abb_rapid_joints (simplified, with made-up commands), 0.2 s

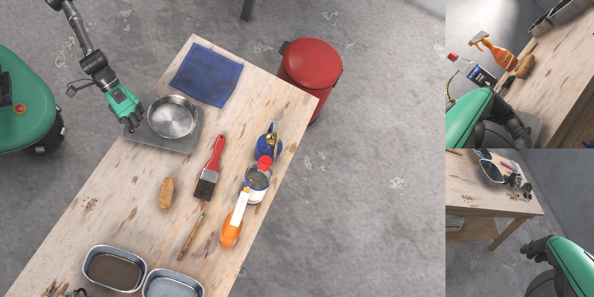R joints 109 13 -89 115 -119 97 -80, 422 82 939, 0 0 -100, 100 0 0, 96, tips 15 -12 123, 21 106 124, 4 106 125, -13 107 122, -28 104 102. L joints -2 26 19 113 5 -53 19, 505 473 750, 27 25 -93, -88 -33 -34, 0, tips 26 -43 82, 18 -46 121, 6 -44 74, -10 -40 66, -22 -39 60. Torso joints 182. Camera 1355 283 2385, -39 24 -89, 29 95 13
T_ROB_R: MoveAbsJ [108.7,13.2,-88.5,115.0,-118.9,97.0,-80.4], v10, fine, tool0;
T_ROB_R: g_MoveTo 96.0;
T_ROB_R: Set_thumb [14.9,-12.0,123.1];
T_ROB_R: Set_index [21.1,105.6,124.2];
T_ROB_R: Set_middle [3.9,106.3,125.3];
T_ROB_R: Set_ring [-12.6,106.7,121.6];
T_ROB_R: Set_little [-28.2,104.3,102.2];
T_ROB_L: MoveAbsJ [-1.6,25.8,18.5,112.8,5.2,-52.6,19.2], v10, fine, tool0;
T_ROB_L: g_MoveTo 0.0;
T_ROB_L: Set_thumb [26.1,-43.1,82.4];
T_ROB_L: Set_index [17.8,-46.0,121.4];
T_ROB_L: Set_middle [5.7,-44.0,74.4];
T_ROB_L: Set_ring [-9.9,-40.5,66.1];
T_ROB_L: Set_little [-22.0,-39.0,59.7];
Set_torso [182.3];

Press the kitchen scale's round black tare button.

T_ROB_R: MoveAbsJ [108.7,13.1,-88.5,114.8,-118.9,97.0,-80.5], v10, fine, tool0;
T_ROB_L: MoveAbsJ [-1.4,26.1,18.6,113.0,5.6,-53.3,19.0], v10, fine, tool0;
T_ROB_L: Set_thumb [23.8,-42.8,80.8];
T_ROB_L: Set_index [14.2,-50.9,125.0];
T_ROB_L: Set_middle [5.7,-43.9,74.3];
T_ROB_L: Set_ring [-9.9,-40.1,66.5];
T_ROB_L: Set_little [-22.4,-38.8,60.0];
